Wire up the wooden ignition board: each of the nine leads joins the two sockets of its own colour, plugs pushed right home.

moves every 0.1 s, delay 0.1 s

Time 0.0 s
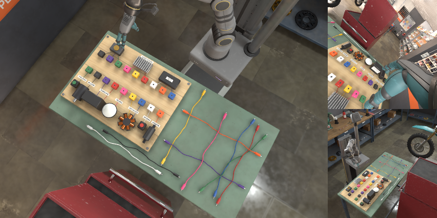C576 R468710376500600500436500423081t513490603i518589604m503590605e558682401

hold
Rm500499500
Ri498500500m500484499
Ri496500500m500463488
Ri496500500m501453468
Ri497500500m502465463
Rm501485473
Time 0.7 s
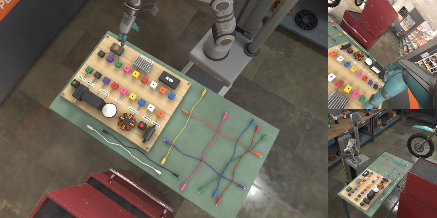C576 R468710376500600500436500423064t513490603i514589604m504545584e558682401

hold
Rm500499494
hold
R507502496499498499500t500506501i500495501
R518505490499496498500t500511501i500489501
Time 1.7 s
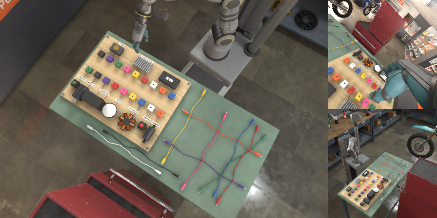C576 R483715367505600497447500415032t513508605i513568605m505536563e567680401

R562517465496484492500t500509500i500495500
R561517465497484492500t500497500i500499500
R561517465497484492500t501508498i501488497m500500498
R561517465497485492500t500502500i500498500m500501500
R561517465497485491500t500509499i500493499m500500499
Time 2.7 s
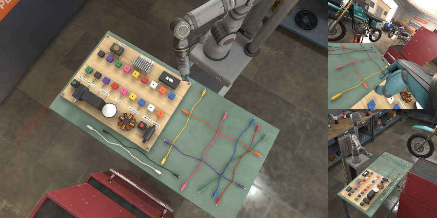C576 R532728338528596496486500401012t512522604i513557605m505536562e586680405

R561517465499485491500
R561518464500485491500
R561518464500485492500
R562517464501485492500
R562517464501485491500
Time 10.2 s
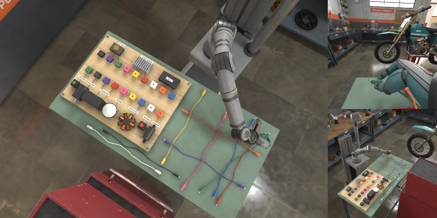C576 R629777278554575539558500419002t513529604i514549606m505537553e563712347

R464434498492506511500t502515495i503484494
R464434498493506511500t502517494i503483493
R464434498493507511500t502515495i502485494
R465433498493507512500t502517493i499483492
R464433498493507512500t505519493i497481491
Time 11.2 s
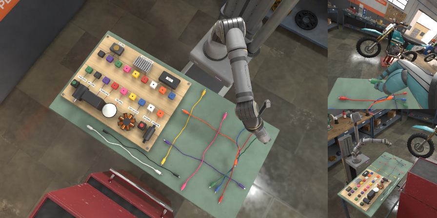C576 R601727275531594514542500409001t514529604i514548606m505538552e568689369

R462438503495506513500
R456443509495507513500
R455451515495507512500t500520492
R465466514496505509500
R479481510
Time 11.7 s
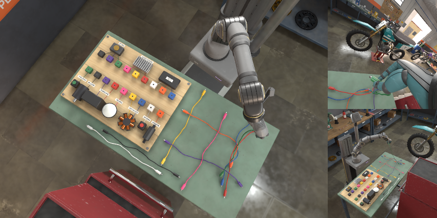C576 R585703277515599505534500406001t517529604i513548606m505538552e569688370

hold
hold
hold
Rt499520492
hold
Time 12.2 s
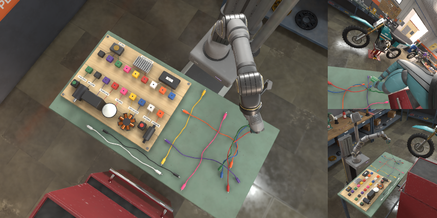C576 R580698279511599503532500405001t517529604i513548606m505538552e568687372

hold
hold
hold
B501497502
B504485510
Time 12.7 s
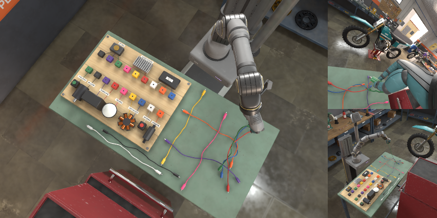C576 R580698279511599503532500405001t516529604i513548606m505538552e568687372

Rt498520492i504479490 B508470521
B511457530
B513452533
Rt500517493i503481491 B512455531
Rt501511496i502487495 B509467523
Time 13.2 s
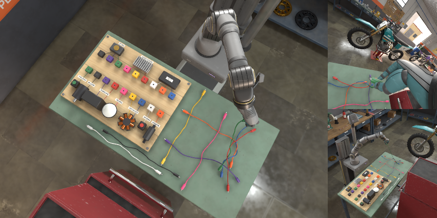C576 R575698286511599504539500408001t513529604i514548606m505538552e557687377

Rt502509497i501489496 B504484512
Rt504510497
Ri501490496
hold
hold
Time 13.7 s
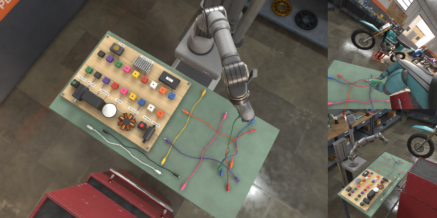C576 R573699289510599505543500410002t512528604i514548606m505538552e551687379

hold
hold
hold
hold
hold
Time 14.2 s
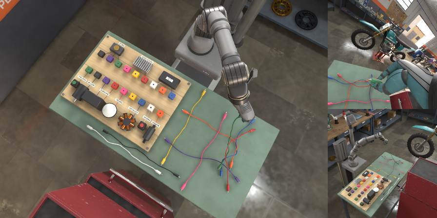C576 R573698289510599505543500410002t513528604i514548606m505538552e551687379

R480494511498502504500
R462490523496504508500
R446489535495506511500
R441493541495507512500t503511497i500490497
R440497543495507512500t504513496i501488496
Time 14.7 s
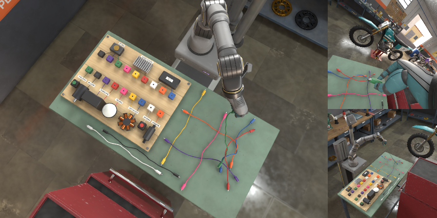C576 R564696294504600501540499408002t513528604i514548606m505538552e550684387

R440499543495507513500t504515496i502486495
R440500544495507513500t503516494i503483493
R440500543496507513500t502517494i503481492
R441501543496507513500t502519493i504479491
R440500543496507514500t501520492i504479490
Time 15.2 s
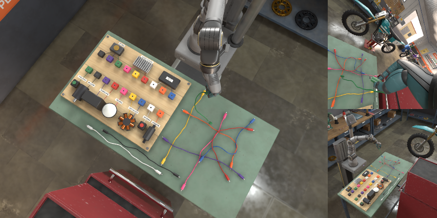C576 R541696312487599495531499405001t516529604i513549606m505538552e556679408

R440501543497507514500
R440502543497507514500
R440508541497507513500
R441514538497507513500t500517493i503482492
R442524534498507514500t499515495i503484494
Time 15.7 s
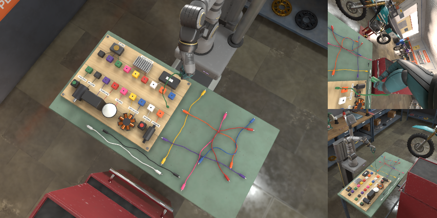C576 R517697329468595492522499402001t516529605i513548606m505538552e562680419

R444532529498507514500t500517493i502481492
R446541525498507514500t501515495i499483493
R448546522498507514500t503517494i502481492
R449549520499507514500t503519492i504480491
R450550520499507514500t503520492i504479491
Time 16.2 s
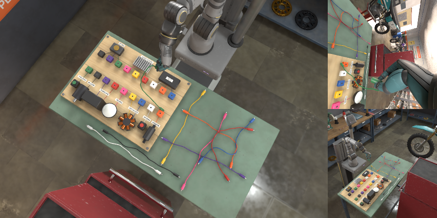C576 R495709341451587493513499401002t514529605i513548606m505538552e566681425

R449548521499507514500
R448546524499507514500t502520492
R447543527499507514500
R446540529500507514500
R445535532500507514500
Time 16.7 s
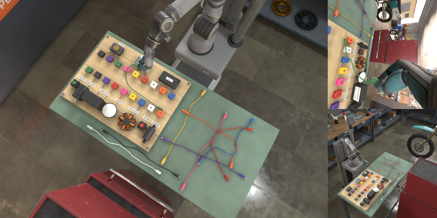C576 R475727351435576497504499400001t515529604i513548606m505538552e563681426

R445532534500507513500
R445530536500506511500
R445529536
R444529536
R443530536
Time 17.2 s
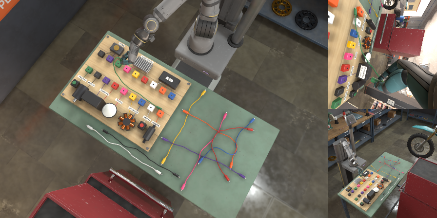C576 R453740365423564502496499400001t515529604i513548606m505538552e551682430

R442531537501501501500
R441532537e451525518
R440532532
R438532524
R437531508
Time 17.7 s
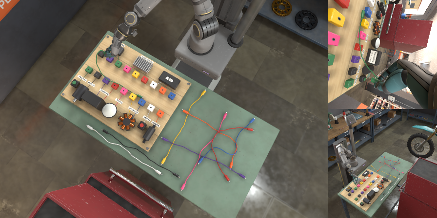C576 R431751380422563503495499400001t515529604i513548606m505538552e531691439

R438530492t500520492i504479490
R444530478
R451531472
R464532475
R477532482
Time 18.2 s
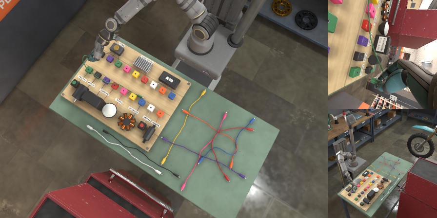C576 R408764378423563504495500400001t514529604i513548606m505538552e510704434

R488527490
R495520496t501518493i503481491
R498512498t500512496i502487495
R499507500t501509497i501489496
R500504500
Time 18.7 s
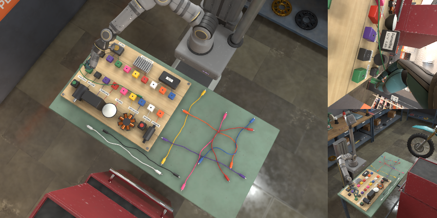C576 R402774374423563504495500400001t513529604i515548606m505538552e502712431

hold
Ri501490496
hold
hold
hold
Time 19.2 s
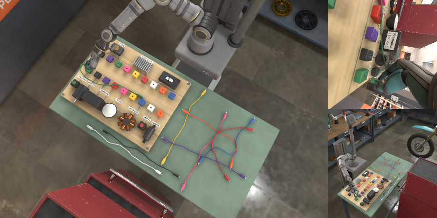C576 R402775374422563504495500400002t513528604i513548605m505538552e502713431

hold
R501500499
hold
hold
hold
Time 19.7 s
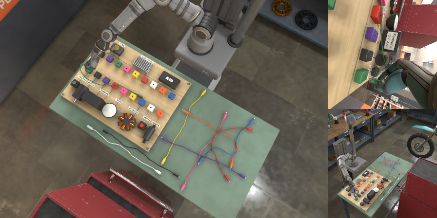C576 R402775374422563504495500400002t513528604i513548605m505538552e502713432

R501502498502500499500
R501504497503500499500
R501506497
R501507499502500500500
R501506499
R500506500
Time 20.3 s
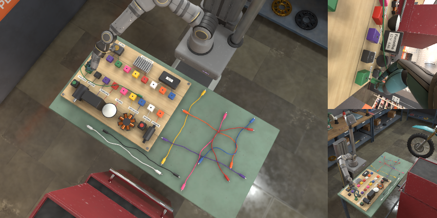C576 R402777373423564505495502400002t513528604i513548605m505538552e501713430

R500506500
R500505501500499500500
R500505501500492500500
R500505502500484500500
R499505503500478500500t503512496i502488496
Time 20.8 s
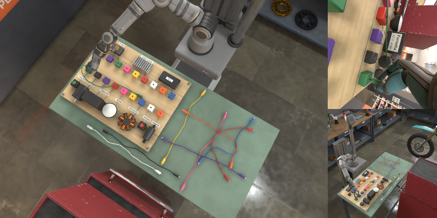C576 R402779373423563504497503400002t513528604i513548605m505538552e501714431

R499505504500476500500t504514495i503486495
R499504504500475500500t504516495i503484494
R499505505500475499500t504517494i503481492
R498505505500475499500t505519493i503479491
R498505504501478499500t505520492i503478490
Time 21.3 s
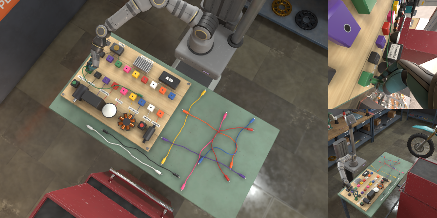C576 R402779374425563480527502404001t513530604i514549606m505538552e498723434

R499505501501491500500
R500505500501506500500
R501505498500518500500
R501505498500523499500
R501505497500525499500
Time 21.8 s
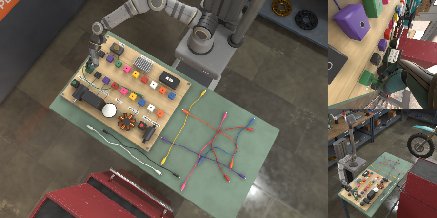C576 R402780374427563474536503407001t512530604i513549606m505538552e496726434

R500505497501526499500
R500505497501526499500
R500505497500523500500
R500505499500510500500
R499505501500497500500
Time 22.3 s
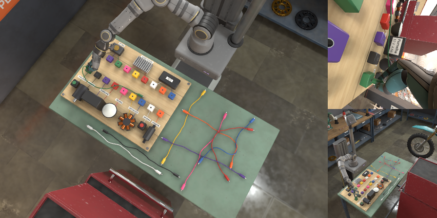C576 R402780373423563499503503400001t512530604i513548606m505538552e500717433

R499505503500491499500
Rt507520492i504479491
hold
hold
hold
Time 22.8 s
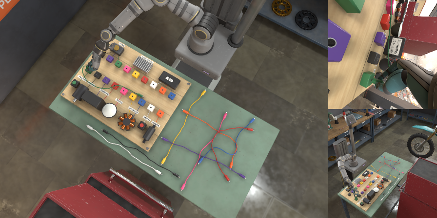C576 R403780374423563496507502400001t512530604i513549606m505538552e500719434

R499506501501492500500t507523490i505475488m500500501e496507499
R498506502501485500500t508529486i507470483
R498507503501478500500t508530485i507469482
R498507503500475499500
R498507504500474499500
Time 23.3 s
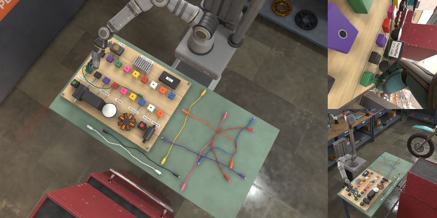C576 R402780374423563487519503402000t513530604i513548606m505538553e499721435

R498507503500477499500
R499508501500490499500
R500507499501505499500
R501506498501517499500
R501506497501523499500
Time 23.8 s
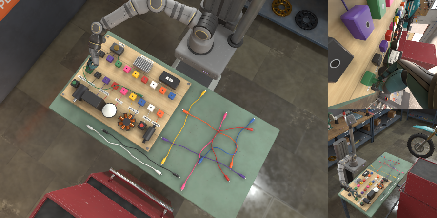C576 R402781374428563470540502409001t514530604i513548606m505538553e496729433

R501506496500525499500
R501506496500523499500
R500506498500510500500
R500506500500495500500
R499506502500483499500e493517499
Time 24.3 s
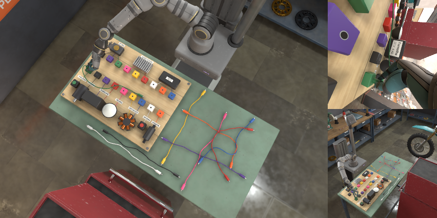C576 R402781374423563492513502401001t513529604i513547605m505538553e499721435

R499506503500478499500
R499505502501483499500
R500503500t505524489i505477489
R500502499t501509497i501492497
R500500498t499499500i500501500
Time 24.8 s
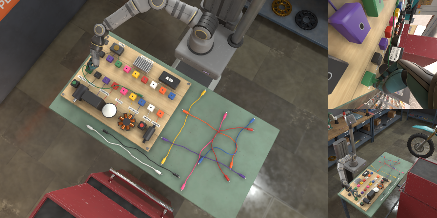C576 R402781374426563476533503406001t514529604i513548605m505538553e497726434

R500500498500499500500t500498500
R501499498500499500500t500499500
R504495500i500500499
R508492502t500497500i500504500
R512487504t499491500i499511500m500499504
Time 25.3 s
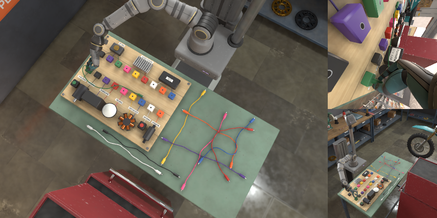C576 R402781374427563475534503406005t514526605i513550605m505538553e497726434

R516485506t499490499m500500504
R518481507t500495500i500506500m500500504
R520481507t500499500m500501503
R516484506t500501500m500500502
R511490504m500500502
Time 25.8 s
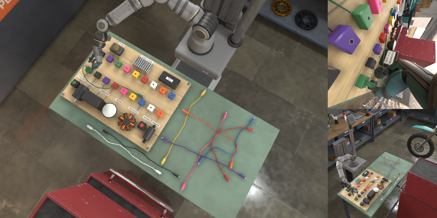C576 R408775376427563475534503406018t513518605i513560606m505538558e502720439

Rt500501500m500500502
hold
Rm500500502
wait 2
R502496500m500499501
R504491500
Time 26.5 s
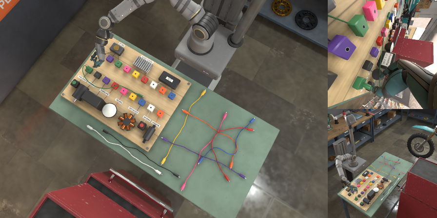C576 R411772377427563475535503406017t513519604i513560606m505537561e504717441

R507482501
R511475502500501499500
R516469500501504496500e518470496
R521467497503507492500e523461489
R527468492504511488500e526456480
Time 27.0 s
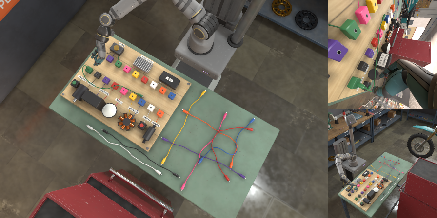C576 R414766378427564476534502406017t513519604i513560606m505537562e508712442

R530472486504514485500e528456474
R533478481504516483500e528459469
R534484477503516482500e526464466
R534490475502516482500
R534493474502516482500
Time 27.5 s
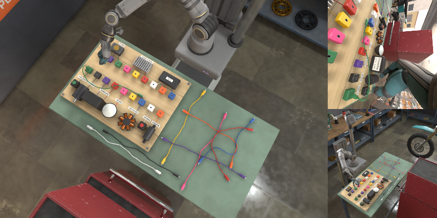C576 R426756373438578491516502401017t513519604i513560606m505537562e518695431

R534496473501517481500
R534497473500517481500e516486479
R533498473499517481500e513490484
R533499473498517481500e512492486
R533499473498517482500e511493487
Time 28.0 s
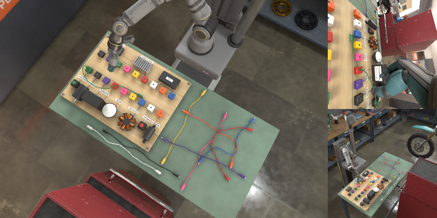C576 R440754363459591503494501400017t513519604i513560606m505537562e525687421

R533499473497517482500
R533499473496517482500
R533501473495517482500
R533503474494517482500
R533504474493517482500
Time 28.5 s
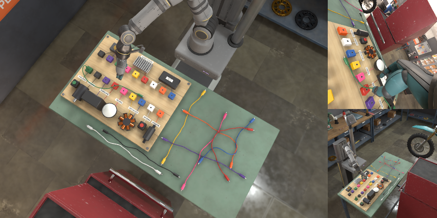C576 R454754352484599505471500404017t513519604i513560606m505537562e529685415

R532508475493517483500
R531511476492517483500
R529516478492516484500
R525520482491515485500
R518518486493512488500
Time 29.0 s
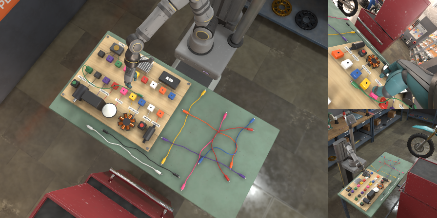C576 R467758342507600496450500413017t513519604i513560606m505537562e532683412

R511515491494509492500
R506509495497506495500
R504506497
hold
hold
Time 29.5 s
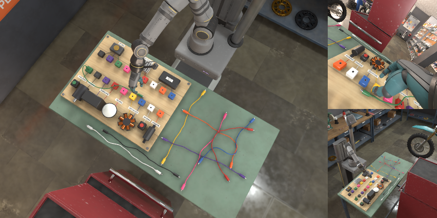C576 R473763337517598487439500420017t513519604i513560606m505537562e531684412

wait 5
R499501500
hold
hold
R499500500
hold
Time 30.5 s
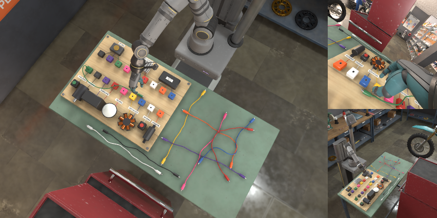C576 R473764337517598487439500421017t513519604i513560606m505537562e531684412

hold
R499513500
R499528500
R499544500
R500551500500500501500
R500549500
R500542500
